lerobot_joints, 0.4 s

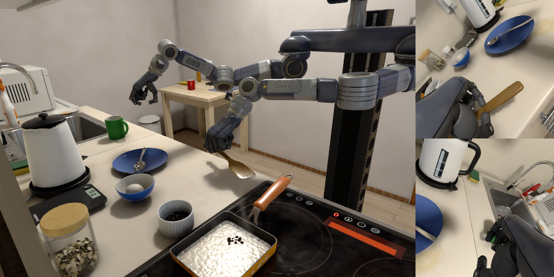R joints 54 84 -47 51 39 -84 21, 599 -570 167, -2 -2 -100, 78 -62 -1, 16, tips 17 25 106, 17 69 108, 6 44 74, -10 40 66, -21 39 59. L joints -17 89 -93 55 59 -65 61, 556 -205 47, 1 -2 -100, -94 33 -2, 4, tips 18 -34 106, 19 -59 108, 7 -45 63, -10 -43 56, -22 -42 51. Torso joints 508. Camera 1151 387 447, -63 -68 -38, -72 69 -6
{"right_j1.pos": 53.6, "right_j2.pos": 84.1, "right_j3.pos": -47.0, "right_j4.pos": 51.0, "right_j5.pos": 39.2, "right_j6.pos": -83.9, "right_j7.pos": 21.1, "right_grip.pos": 17, "right_thumb_x.pos": 17.0, "right_thumb_y.pos": 25.0, "right_thumb_z.pos": 106.3, "right_index_x.pos": 17.0, "right_index_y.pos": 68.6, "right_index_z.pos": 108.0, "right_middle_x.pos": 6.4, "right_middle_y.pos": 43.7, "right_middle_z.pos": 74.2, "right_ring_x.pos": -9.6, "right_ring_y.pos": 40.0, "right_ring_z.pos": 65.6, "right_little_x.pos": -21.5, "right_little_y.pos": 38.7, "right_little_z.pos": 59.2, "left_j1.pos": -16.6, "left_j2.pos": 89.0, "left_j3.pos": -93.0, "left_j4.pos": 55.1, "left_j5.pos": 58.5, "left_j6.pos": -64.7, "left_j7.pos": 61.2, "left_grip.pos": 4, "left_thumb_x.pos": 17.5, "left_thumb_y.pos": -33.7, "left_thumb_z.pos": 105.5, "left_index_x.pos": 18.6, "left_index_y.pos": -59.5, "left_index_z.pos": 107.8, "left_middle_x.pos": 6.5, "left_middle_y.pos": -45.1, "left_middle_z.pos": 62.8, "left_ring_x.pos": -10.3, "left_ring_y.pos": -43.3, "left_ring_z.pos": 55.7, "left_little_x.pos": -22.0, "left_little_y.pos": -42.1, "left_little_z.pos": 51.1, "t1.pos": 507.6}

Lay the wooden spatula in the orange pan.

{"right_j1.pos": 53.6, "right_j2.pos": 84.1, "right_j3.pos": -47.0, "right_j4.pos": 50.9, "right_j5.pos": 39.2, "right_j6.pos": -83.9, "right_j7.pos": 21.1, "right_grip.pos": 17, "right_thumb_x.pos": 16.9, "right_thumb_y.pos": 24.9, "right_thumb_z.pos": 106.3, "right_index_x.pos": 16.9, "right_index_y.pos": 68.6, "right_index_z.pos": 108.0, "right_middle_x.pos": 6.4, "right_middle_y.pos": 43.8, "right_middle_z.pos": 74.3, "right_ring_x.pos": -9.7, "right_ring_y.pos": 39.9, "right_ring_z.pos": 65.6, "right_little_x.pos": -21.5, "right_little_y.pos": 39.2, "right_little_z.pos": 59.0, "left_j1.pos": -7.4, "left_j2.pos": 90.6, "left_j3.pos": -87.9, "left_j4.pos": 57.2, "left_j5.pos": 64.0, "left_j6.pos": -60.4, "left_j7.pos": 44.4, "left_grip.pos": 0, "left_thumb_x.pos": 18.5, "left_thumb_y.pos": -38.7, "left_thumb_z.pos": 103.5, "left_index_x.pos": 20.1, "left_index_y.pos": -50.6, "left_index_z.pos": 102.8, "left_middle_x.pos": 6.6, "left_middle_y.pos": -44.3, "left_middle_z.pos": 63.3, "left_ring_x.pos": -10.6, "left_ring_y.pos": -43.6, "left_ring_z.pos": 55.4, "left_little_x.pos": -21.4, "left_little_y.pos": -41.2, "left_little_z.pos": 50.8, "t1.pos": 507.9}
